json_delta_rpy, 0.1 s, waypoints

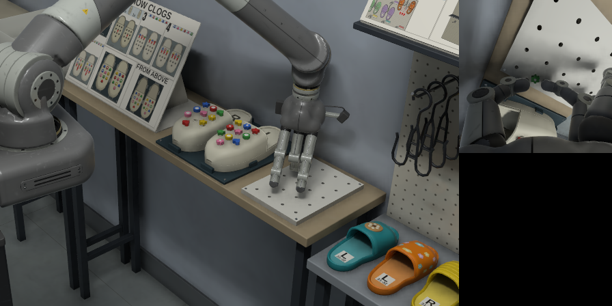R 679 -63 20, 0 1 -100, -77 -63 0, 19, tips 0 -22 158, 30 124 157, 0 20 160, -30 125 157. Camera -350 -1234 941, 50 71 -50, 83 -56 4

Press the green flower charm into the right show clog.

{"arm": {"position": {"x": -0.3, "y": 0.7, "z": 0.4}, "rotation": {"roll": -0.2, "pitch": -0.4, "yaw": 0.1}, "thumb": {"thumb_x": 0.0, "thumb_y": 0.1, "thumb_z": 0.0}, "index": {"index_x": 0.0, "index_y": -0.6, "index_z": 0.8}, "middle": {"middle_x": 0.0, "middle_y": -0.2, "middle_z": -0.4}, "ring": {"ring_x": 0.0, "ring_y": -1.0, "ring_z": 0.7}}}
